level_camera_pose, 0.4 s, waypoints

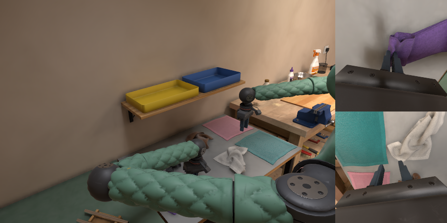R 416 686 1147, 0 100 0, -71 0 -71, 40. L 81 834 876, -10 99 -4, -93 -11 -35, 6. Camera 856, -3 43 90, 100 6 0
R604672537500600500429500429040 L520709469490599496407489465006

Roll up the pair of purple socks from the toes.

L519709468494600499407494463004
